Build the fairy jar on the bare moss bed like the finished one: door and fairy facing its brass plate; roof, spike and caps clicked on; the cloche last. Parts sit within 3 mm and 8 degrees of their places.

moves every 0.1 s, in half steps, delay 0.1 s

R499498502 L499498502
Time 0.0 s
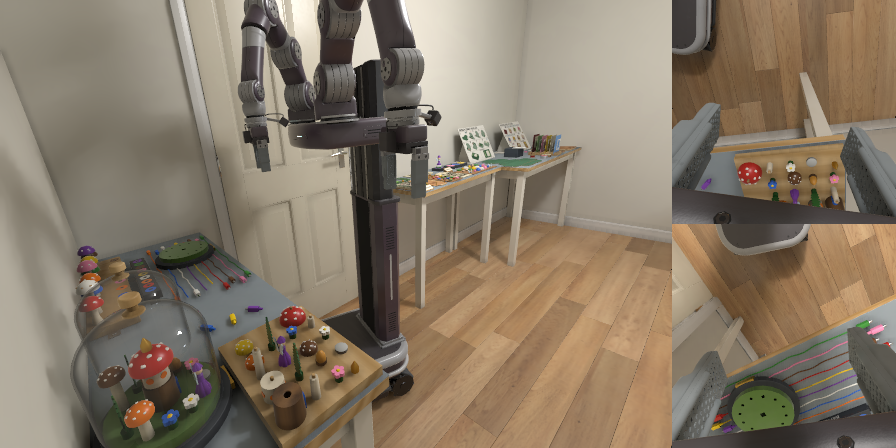C518 R439532504500600500537500407094e449413534 L533538410500600501536501407094e520420443

B501501502
R501500503 B503503509
B505506518
B508509527
L500500500 B511513536
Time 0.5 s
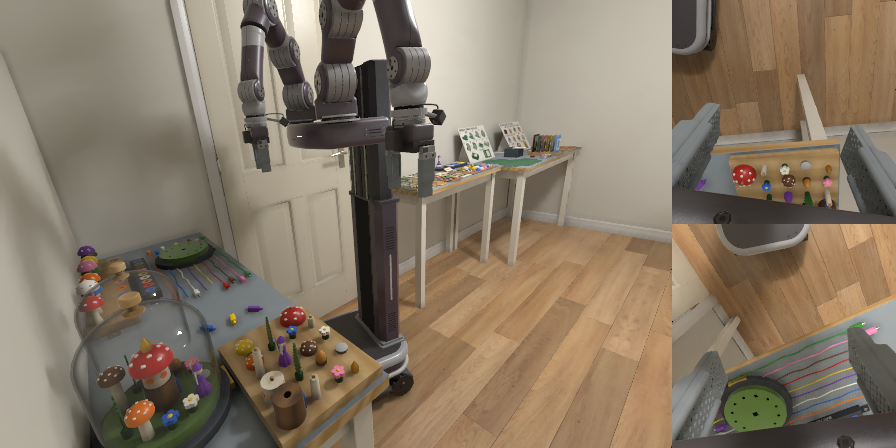C518 R440532500500600500540500408094e449413531 L537538410500600501539501408094e522420442

B514516544
B516518552
B517521559
B519523565
B521525571
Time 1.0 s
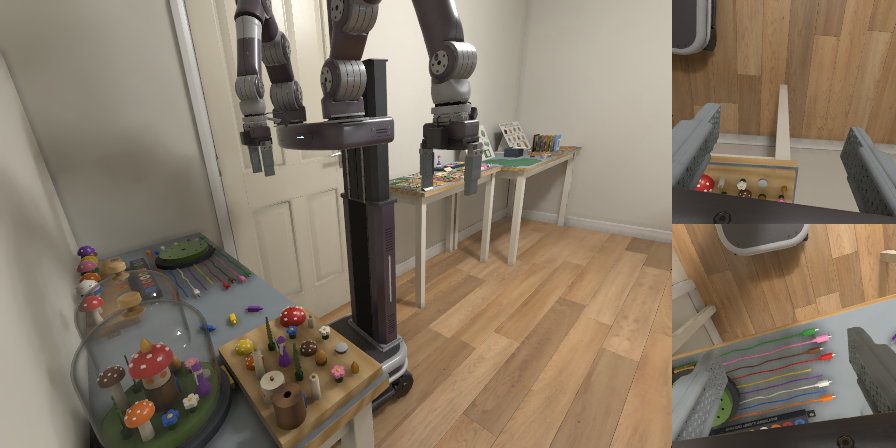C518 R445532478500600500557500418094e448413512 L557538407500600501556501417094e536420436

B522527575
B522528578
B523529581
B524530583
B524530584
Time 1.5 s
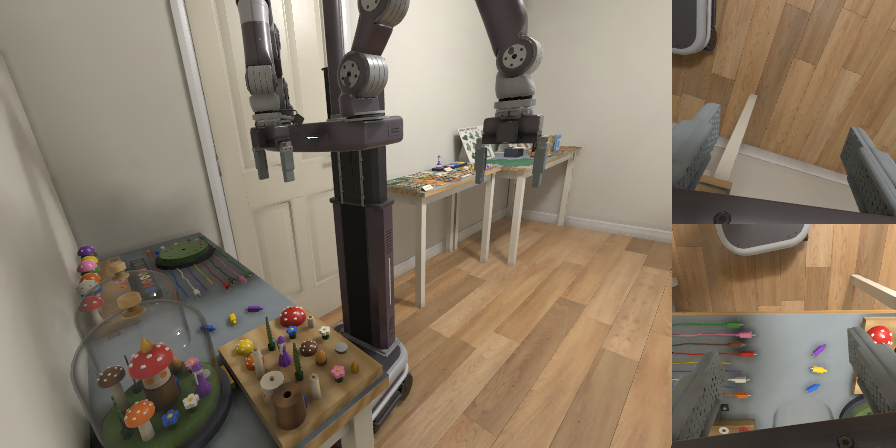C518 R462532447500600500578500437094e455413482 L589538411500600501577501436094e560420433

R499498502 B524530583
B523529581
B523529579
B522527576
B521525571
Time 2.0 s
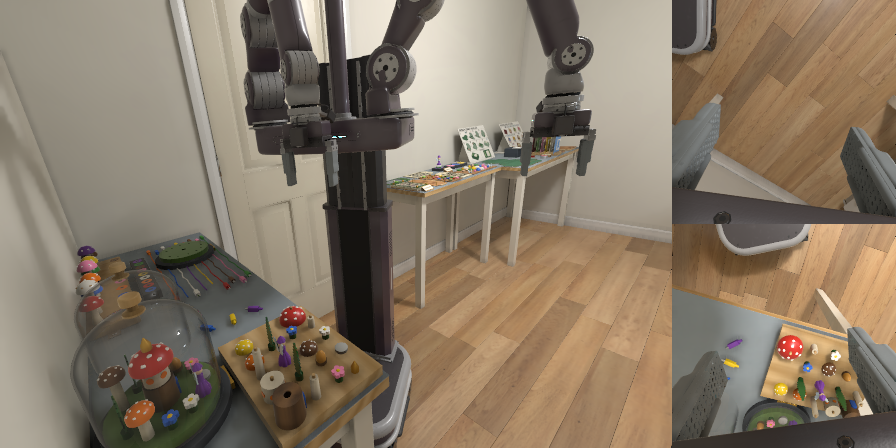C518 R488532421500600500593500463094e471413452 L620538425499600501593501462094e586420437

B519523565
B517521559
B515519552
B513516544
B511513537
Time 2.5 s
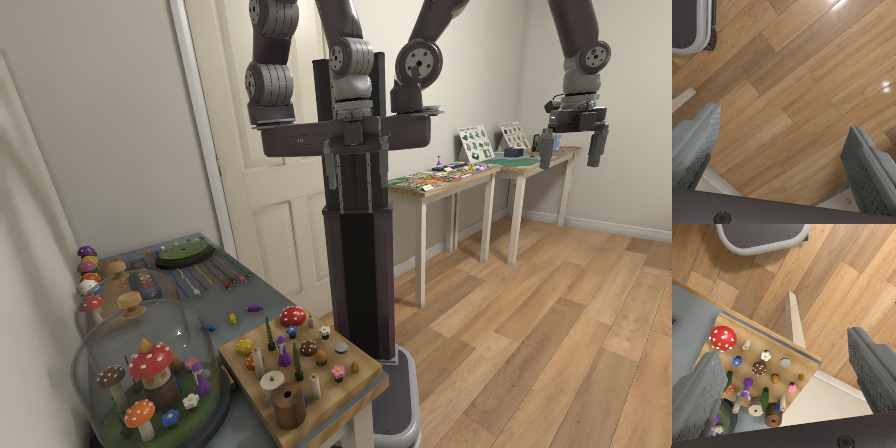C518 R512532407500600500599500485094e489413433 L640538440499600500599501484094e604420446

B509509528
B506506519
B503503510
hold
hold
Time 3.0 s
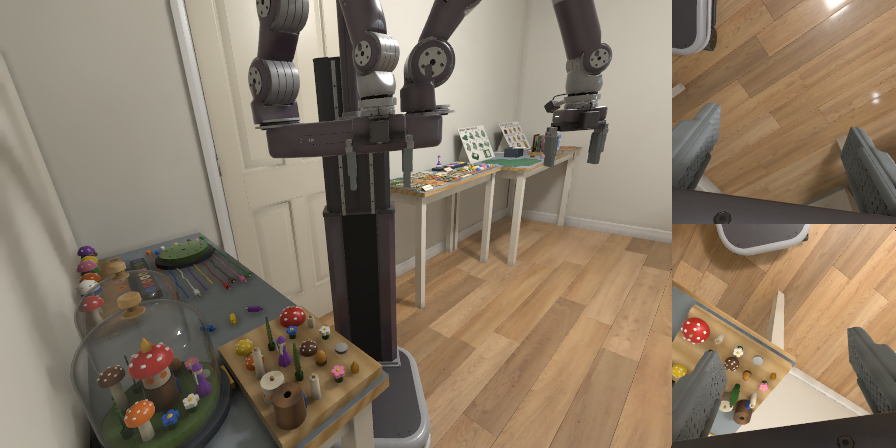C518 R520532404500600500600500493094e497413426 L645538447499600500600501491094e610420450

hold
hold
hold
R492504493500506500500
R486512485500514500500
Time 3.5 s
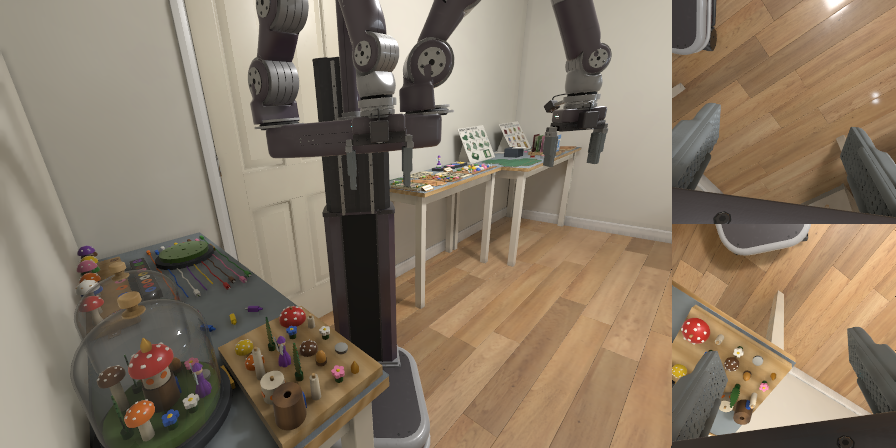C518 R520532404500600500600500492094e497413426 L645538447499600500600501491094e611420450

R479520476500522500500
R473524470500528500460
R470528464498534499460
R468530460498536499460
R467532457500538500475
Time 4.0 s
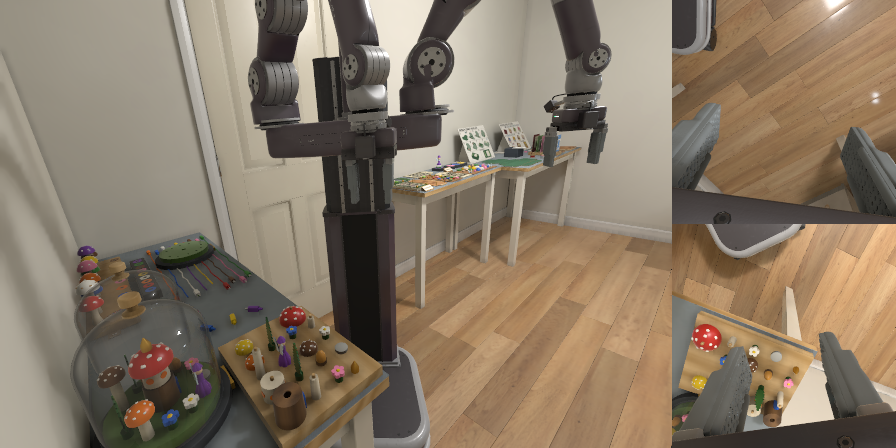C518 R514539396500600500595500468040e496417420 L645538447499600500600501491094e611420450

R467532457500538500500
R468532460497536501500
R468532460497536501500
R468532460500538500500
R468530460500538500500
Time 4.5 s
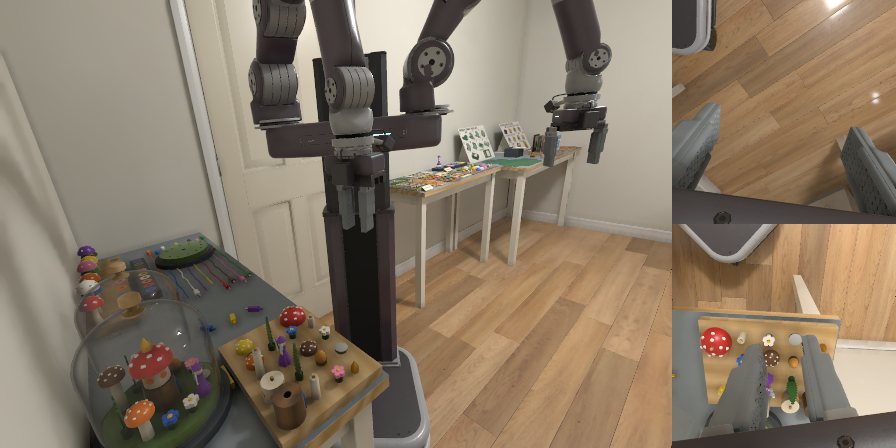C518 R506548385500600500578500438029e492425409 L645538447499600500600501491094e611420450

R467530462497536501500
R470528464497532501500
R476524470498528499500
R479518476498524499500
R482514483500518500500
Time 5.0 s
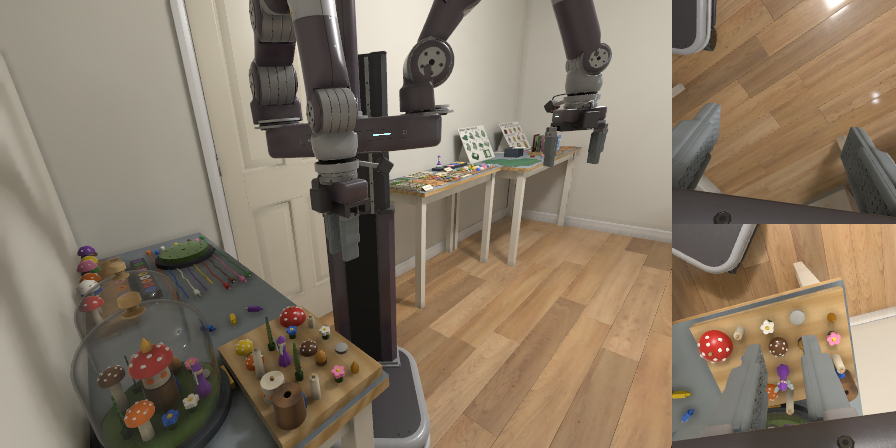C518 R499556375500600501556500417029e488433401 L645538447499600500600501491094e611420450

R487508487500512500500
R494504494
R498500499497502501500
hold
hold
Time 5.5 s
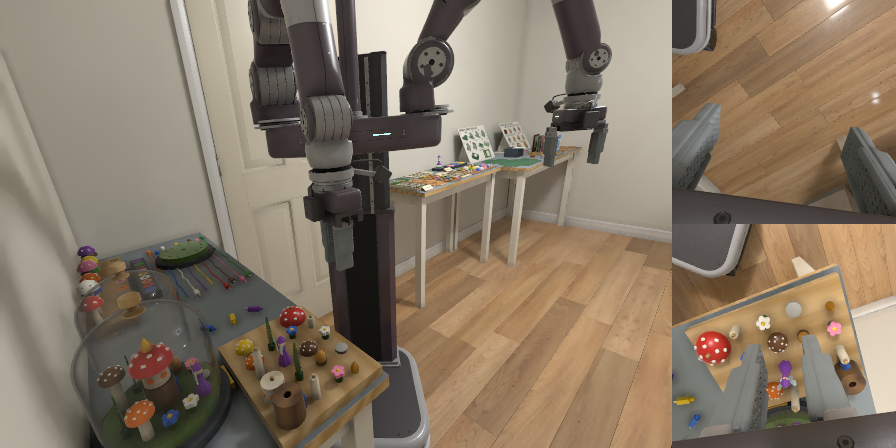C518 R497558372500600500549500413029e486436398 L645538447499600500600501491094e611420450

R496508491500506500500
R493522477500512500500
R489536463500522500500
R488546453500528500500
R489554444498532499500
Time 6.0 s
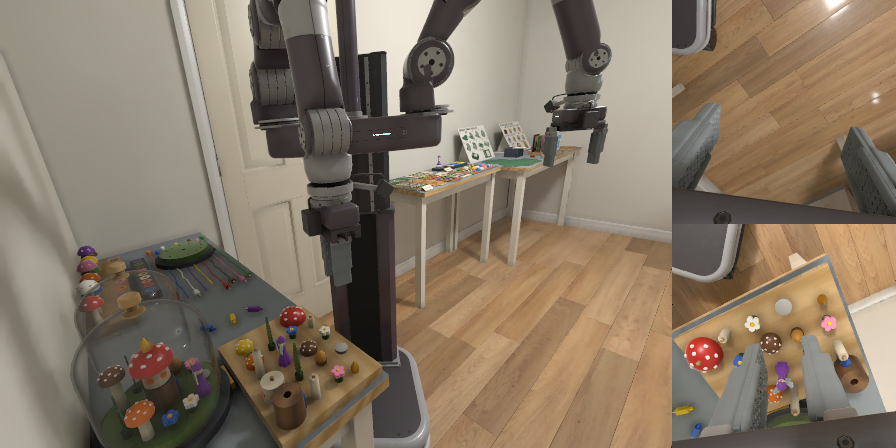C518 R496563366500600500538501408029e486441395 L645538447499600500600501491094e611420450

R488560442498536499500
R487564443498534499500
R488568453498528499500
R492568470498518499500
R497562486498510499500
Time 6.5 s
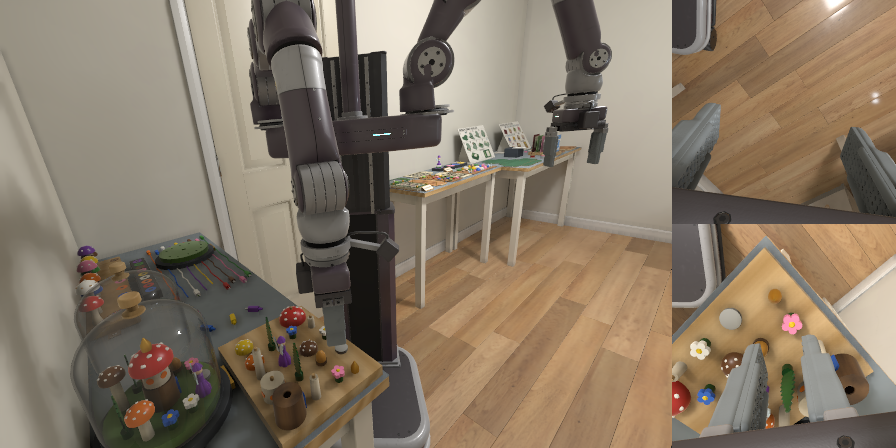C518 R494581352500600501511501401029e483462388 L645538447499600500600501491094e611420450

R499550495
R498536499
R499518502
hold
hold
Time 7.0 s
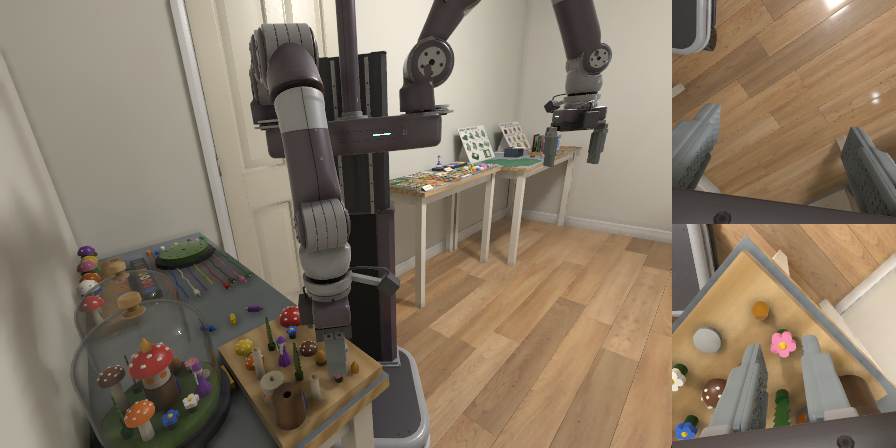C518 R494591351500600500508500400029e482474387 L645538447499600500600501491094e611420450

hold
hold
R496498502
hold
R498496503
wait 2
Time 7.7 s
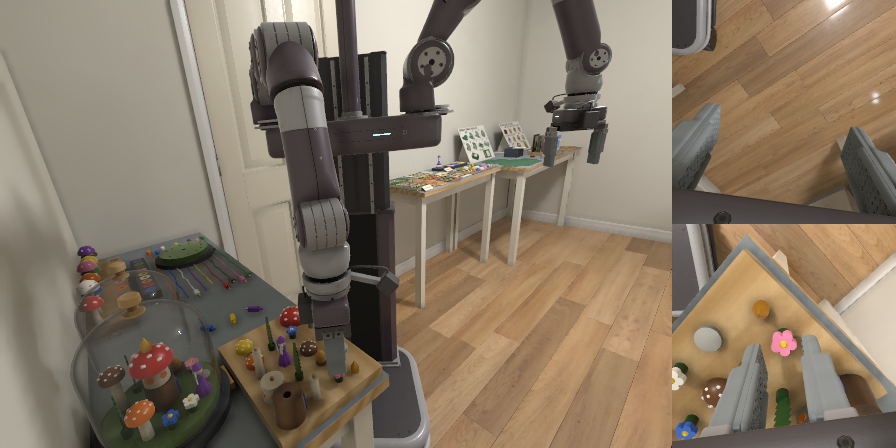C518 R494590351500600500508500400029e482474387 L645538447499600500600501491094e611420450

hold
R499500502
hold
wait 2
R499516502
R499532502
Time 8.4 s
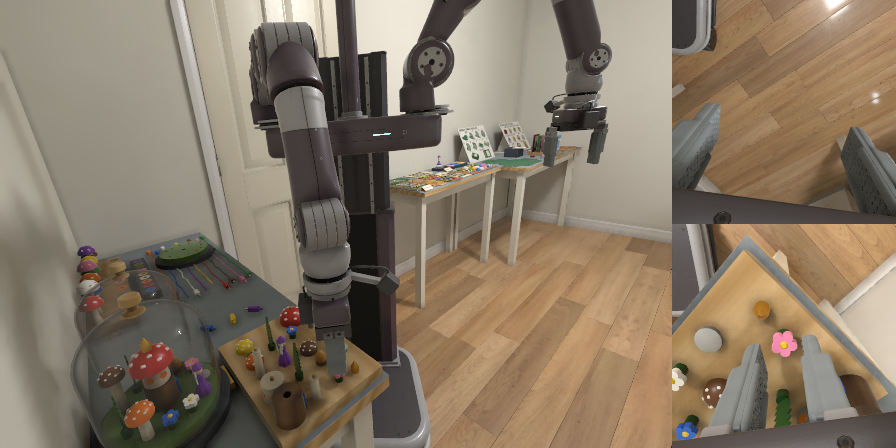C518 R494591351500600500508500400029e482474387 L645538447499600500600501491094e611420450

R498534503
R499526502
R499514502
hold
hold
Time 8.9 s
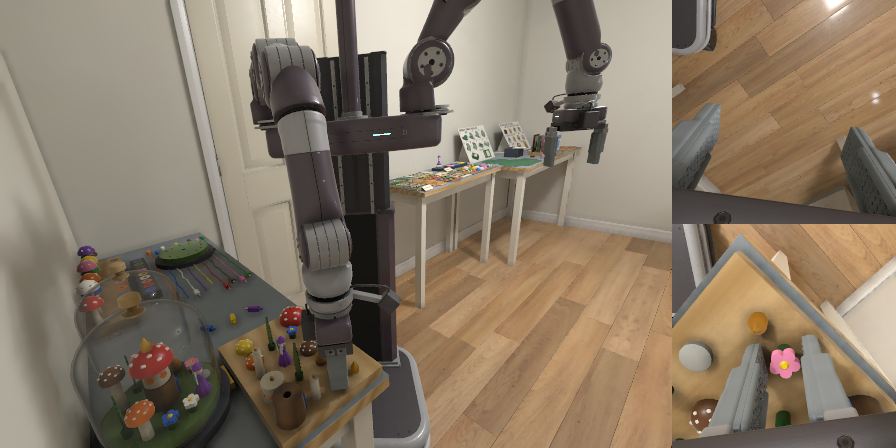C518 R494598351500600500508500400029e482482387 L645538447499600500600501491094e611420450

R499498502500500500497
hold
R497498501500500500497
hold
R498498503500500500497
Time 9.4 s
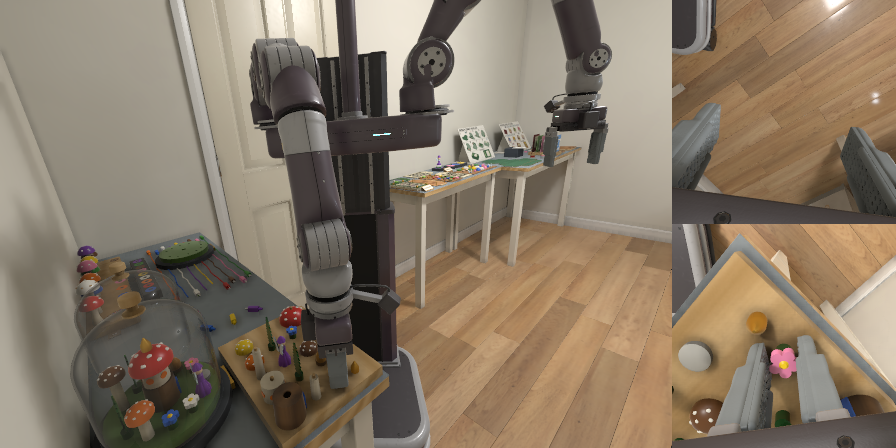C518 R494598351500600500508500400023e482482387 L645538447499600500600501491094e611420450

hold
R499498502500500500497
hold
R499498502500500500497
R499498502498500499497
R499498502498500499497
